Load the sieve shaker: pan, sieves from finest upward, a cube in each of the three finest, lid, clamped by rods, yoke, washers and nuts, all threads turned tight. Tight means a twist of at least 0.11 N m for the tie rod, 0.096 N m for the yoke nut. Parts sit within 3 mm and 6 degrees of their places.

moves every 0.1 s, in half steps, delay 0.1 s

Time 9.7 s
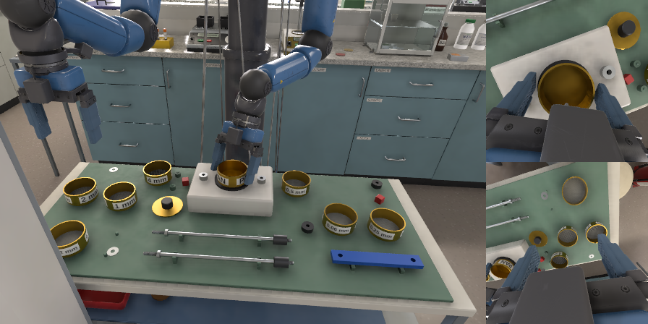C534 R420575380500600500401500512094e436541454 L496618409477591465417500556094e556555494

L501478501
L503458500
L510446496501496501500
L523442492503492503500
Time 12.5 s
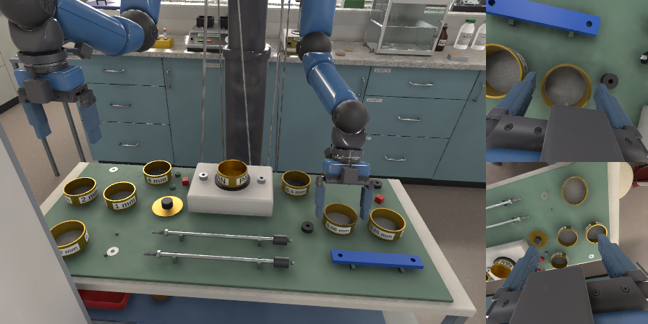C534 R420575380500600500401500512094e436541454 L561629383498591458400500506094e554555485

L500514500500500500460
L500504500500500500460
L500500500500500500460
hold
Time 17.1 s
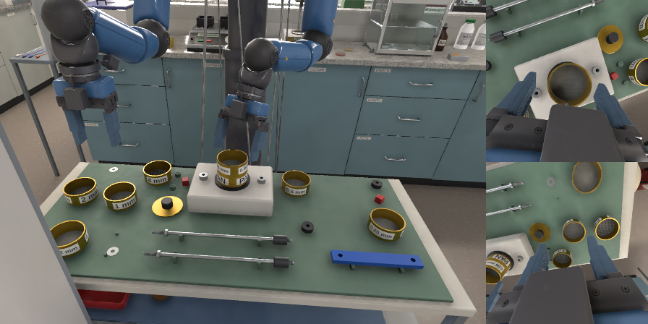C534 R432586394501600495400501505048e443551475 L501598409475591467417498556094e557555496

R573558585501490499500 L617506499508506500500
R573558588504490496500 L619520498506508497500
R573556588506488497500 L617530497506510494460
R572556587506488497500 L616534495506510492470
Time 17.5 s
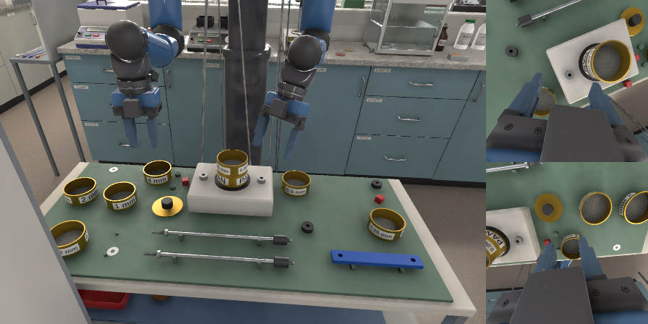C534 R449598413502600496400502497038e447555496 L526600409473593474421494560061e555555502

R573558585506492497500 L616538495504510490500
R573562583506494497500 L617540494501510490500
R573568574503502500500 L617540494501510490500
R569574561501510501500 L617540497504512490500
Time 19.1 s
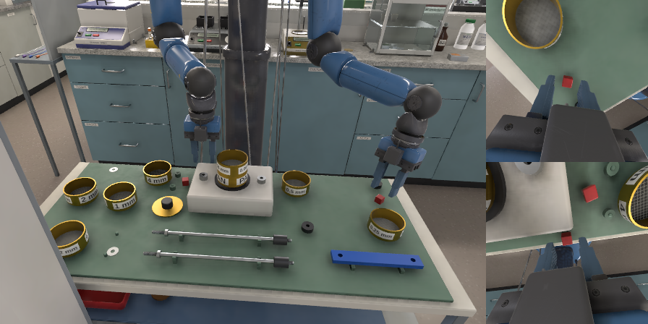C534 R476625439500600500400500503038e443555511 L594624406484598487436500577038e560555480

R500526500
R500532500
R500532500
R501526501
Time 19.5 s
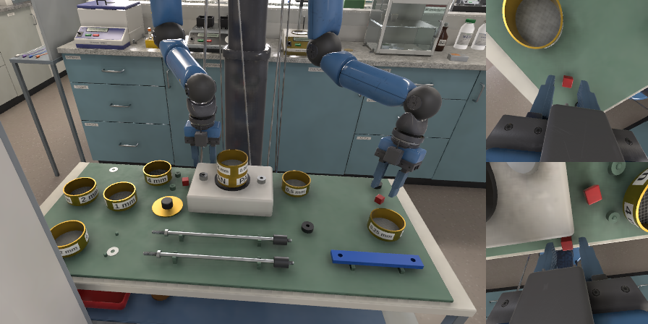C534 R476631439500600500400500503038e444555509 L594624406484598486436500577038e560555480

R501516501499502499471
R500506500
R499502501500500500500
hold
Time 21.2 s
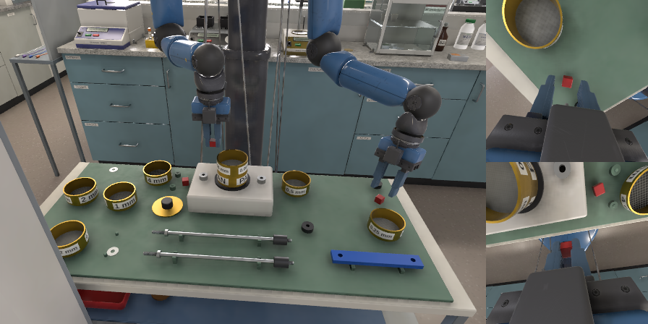C534 R485606434501600503400501506017e448555500 L594624406484598486436500577038e560555480

R546456413497498500500
R546486410496500501500
R537502427
R526510449496502501500
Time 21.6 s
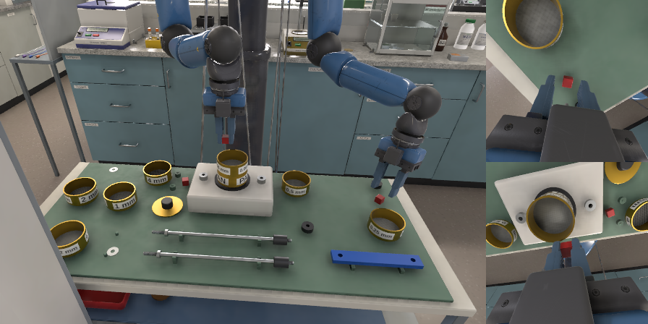C534 R495598415501600501400501505017e457553482 L594624405484598487436500577038e560555480

R511508475
hold
hold
hold
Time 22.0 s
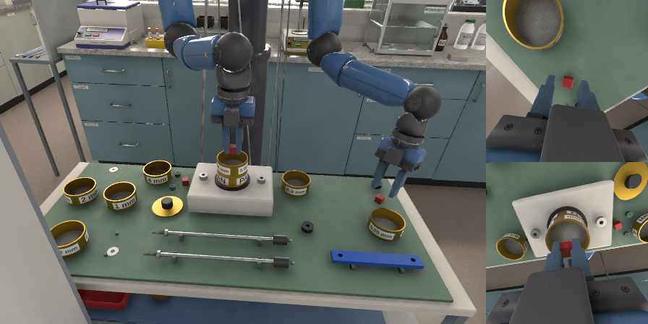C534 R497599410500600500400500506017e459552480 L594624405484598487436500577038e560555480

R500500500
hold
R501510499
R500524500
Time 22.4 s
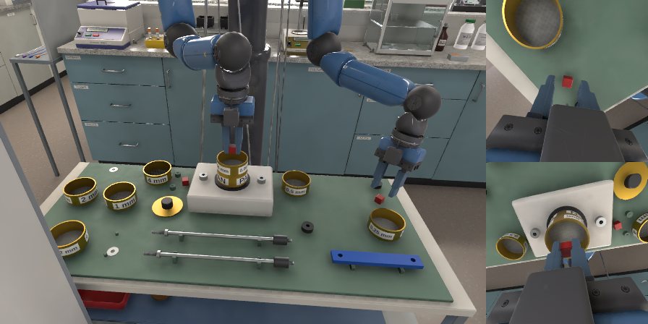C534 R497600410500600500400500506017e459552480 L594624405484598487436500577038e560555480

R499536501
R499542501500498500500
R499538501
R500528500500500500500
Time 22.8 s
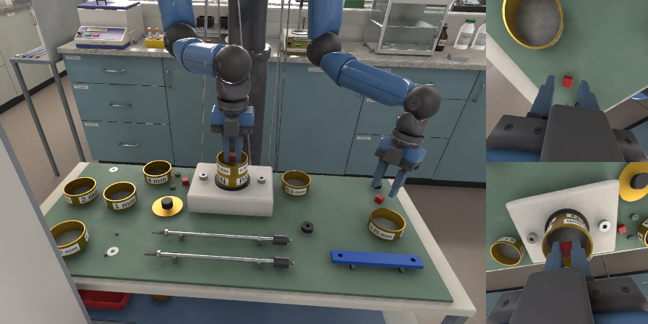C534 R497608410500600500400500505017e459552481 L594624406484598486436500577038e560555480

R500516500
hold
R501500501500500500510
R501500501500500500509
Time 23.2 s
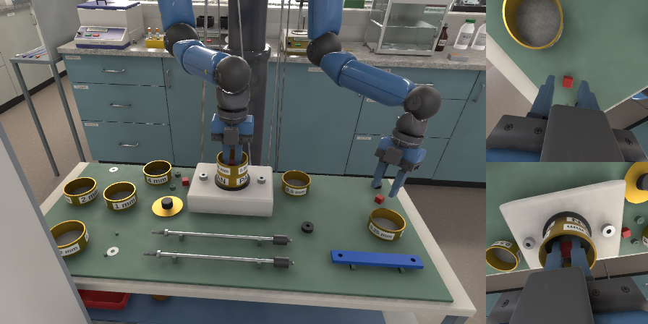C534 R497611410500600500400500506017e459552481 L594624405484598487436500577038e560555480

hold
hold
R500486500
R500466500
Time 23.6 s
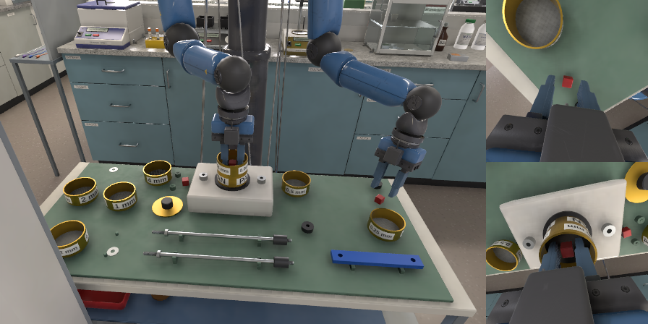C534 R497610411500600500400500506026e459552481 L594624405484598487436500577038e560555480

R494448497
R484440493499502499500
R461450477494506497540
R425472456489510497540
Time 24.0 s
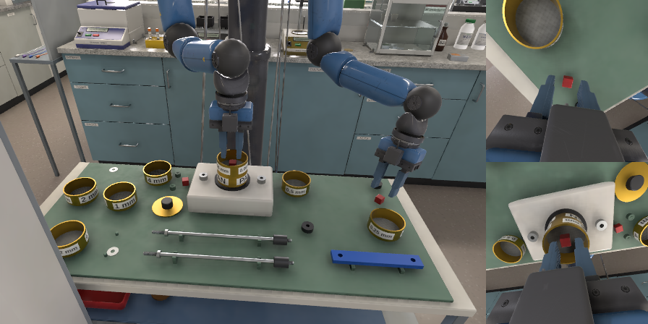C534 R495599409501600499400501507026e457552480 L594624406484598486436500577038e560555480

R401492443487512498540
R394508441487512501540
R393518443486510503540
R394526444484508504537
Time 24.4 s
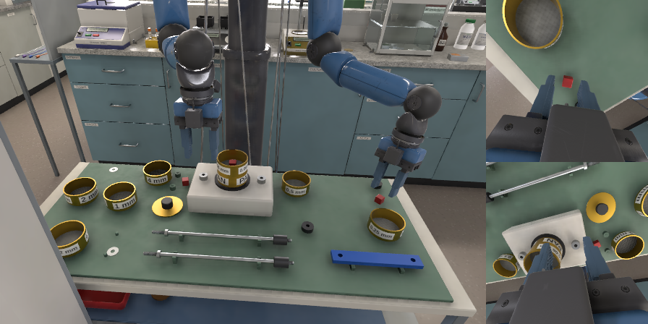C534 R473598397501599489401503515065e452552480 L594624405484598486436500577038e560555480

R394528444484508507500
R396530443484508507500
R396532443486508506500
R394532444486508506500
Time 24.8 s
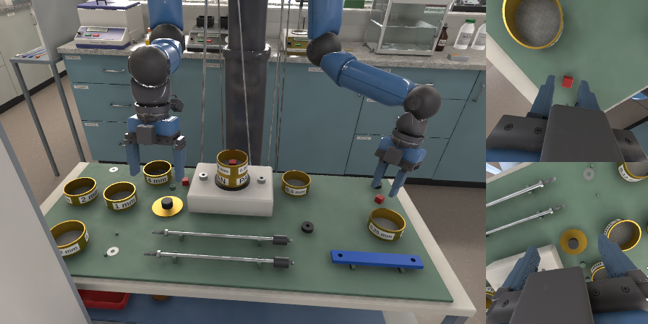C534 R450605385497598479402502521094e447552476 L594624406484598486436500577038e560555480

R394532444484508507500
R396534446484508507500
R397536447484508507500
R399538446484508507500
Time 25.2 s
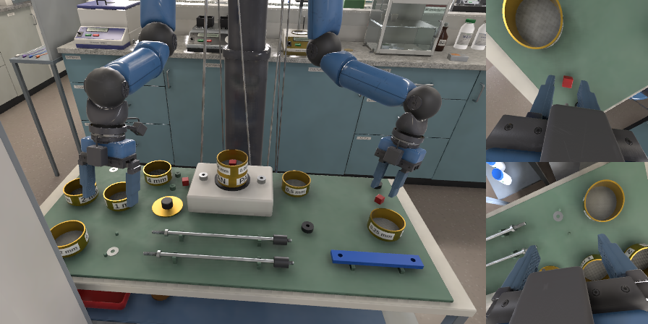C534 R427612373492595469404500527094e441549469 L594624405484598486436500577038e560555480

R413536454486506506500
R435528466489504503500
R462518479493504501500
R486508491496502501500
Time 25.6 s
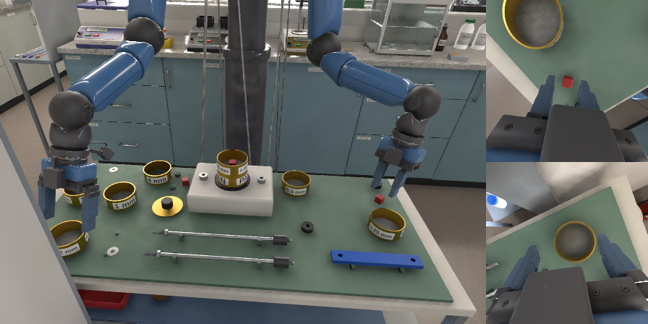C534 R410619364488591461405500531094e436545462 L594624405484598487436500577038e560555480

hold
R501498501
hold
hold
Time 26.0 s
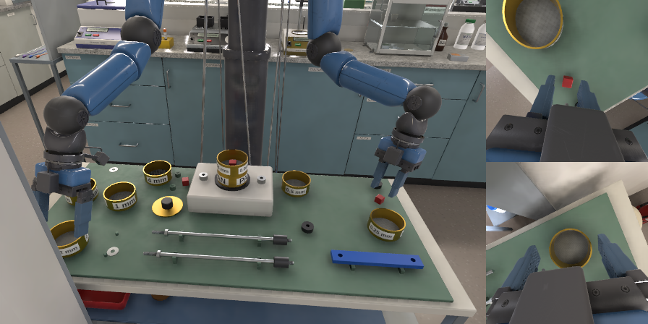C534 R409620364487591460405500531094e436545462 L594624406484598486436500577038e560555480

R499516501
R499532504
R499542504
R500542503
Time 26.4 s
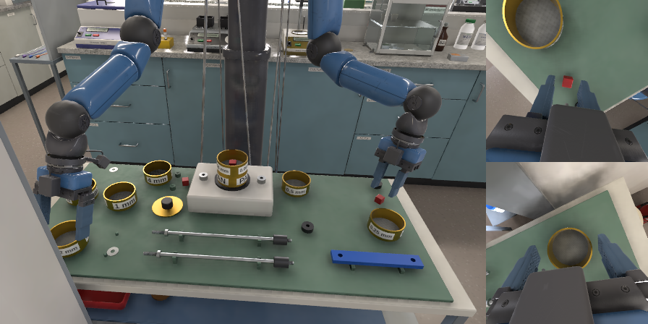C534 R409624364487591460405500531094e435544460 L594624405484598487436500577038e560555480

R500532503
R500522503500500500460
R500510500500500500460
R500502500500500500460
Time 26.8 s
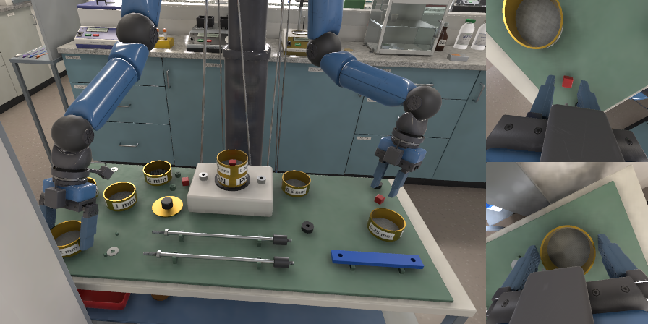C534 R409631365487591460405500531094e435543458 L594624405484598487436500577038e560555480

hold
hold
R500500500500500500460
R500500500500500500490
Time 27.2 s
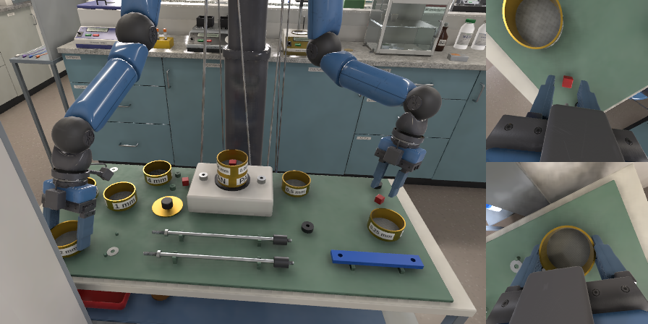C534 R409631365487591460405500531076e435543458 L594624406484598486436500577038e560555480

R500500500500500500490
R501496501500500500490
R510480504
R525462511
R555448527
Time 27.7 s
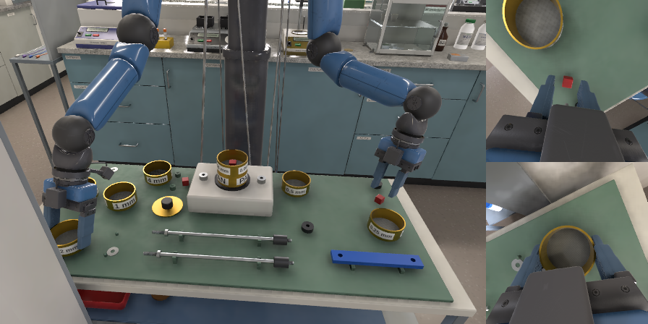C534 R410628365487591460405500531076e437545462 L594624405484598487436500577038e560555480

R582440543500498500500
R596440552
R600444553500498497500
R601448552500496497500
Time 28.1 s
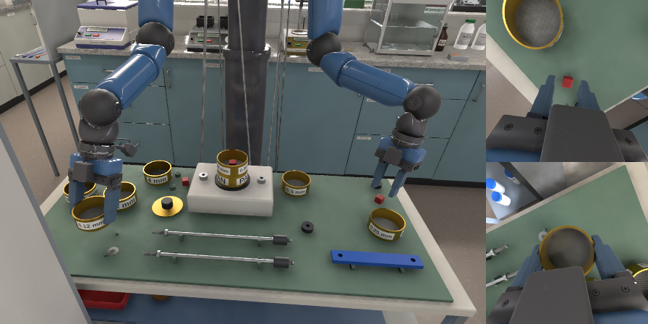C534 R428616375487591460405500530076e445552479 L594624406484598487436500577038e560555480

R603450550
R603450550501498499500
R601450552500498497500
R603452553500496497500
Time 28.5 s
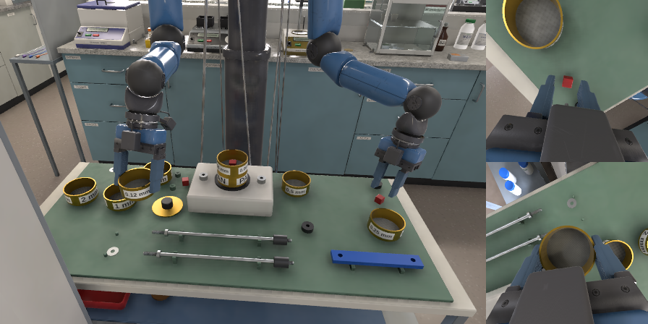C534 R451604386489591460404501529076e448555490 L594624405484598487436500577038e560555480

R606454553
R609462553500496500500
R609470553
R610482555500496500500
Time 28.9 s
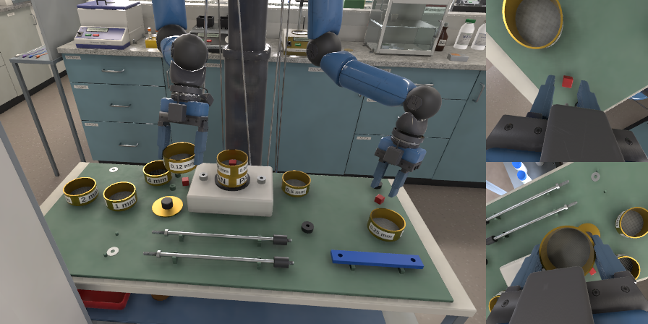C534 R474595398490591459404501526076e450555495 L594624406484598487436500577038e560555480

R607492552501496501500
R586502542501496501500
R561506530
R532506516500498500500
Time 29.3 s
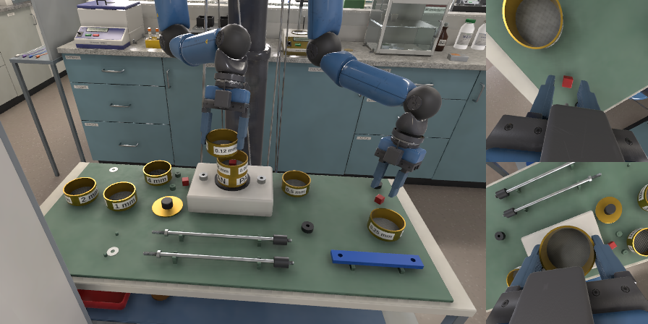C534 R494594408490591459403500524076e453555495 L594624405484598487436500577038e560555480

hold
R501500499
hold
R500502500 L499502501
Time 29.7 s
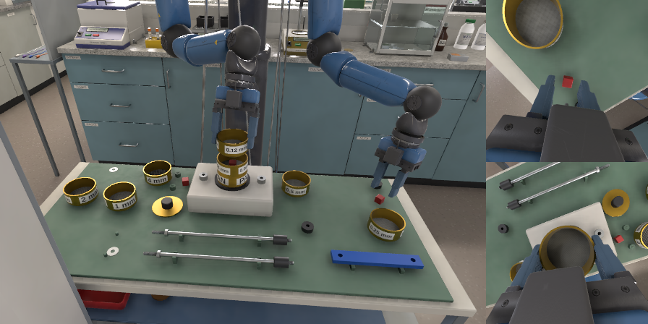C534 R497595409490591459403500523076e453555494 L594624405484598487436500577038e560555480

R500518500 L500512506
R500532500 L501524507500498500500
R499532501 L500532506
R499522501 L500534503
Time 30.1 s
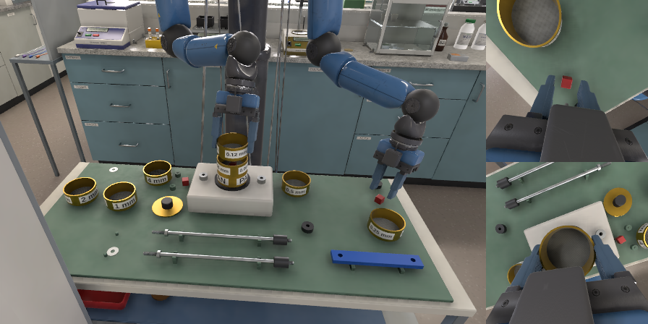C534 R497599409490591459403500523076e453555495 L594628406484598486435500576038e560555480

R500512500 L500528500
R500504500500500500519 L500516500500500500471
L500508500
hold
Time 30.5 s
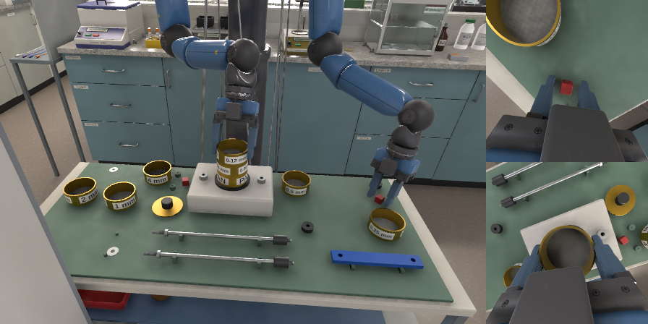C534 R497602409490591459403500523076e453555495 L594633407484598486435500576038e561555479

hold
hold
hold
hold
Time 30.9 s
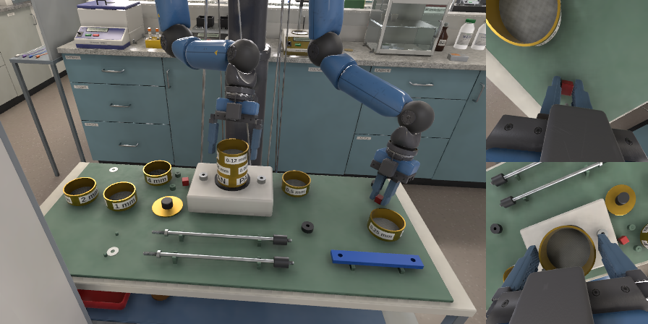C534 R496602409490591459403500523094e453555495 L594633406484598486435500576017e561555479

hold
R500496500 L499496501
R500478500 L490478501500496500500
R500456500 L473456501500492500500
R500438500500498500500 L441442502500484500500
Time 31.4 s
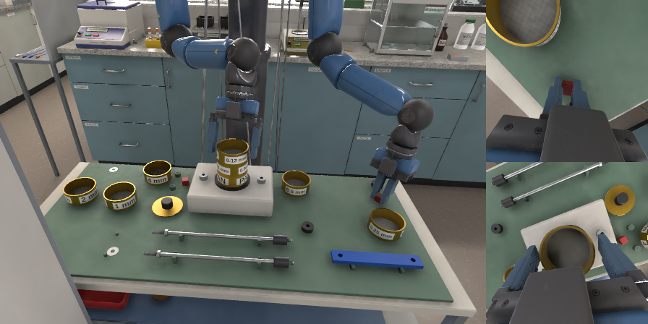C534 R497599409490591459403500523094e453555495 L592630407485598486434500575017e558555482

R494432503501492501500 L409436502500478500500
R470452515511464503500 L393434502500474500500
R445478529523432506460 L388436503501474501500
R429500533524416507460 L391442503501474501500
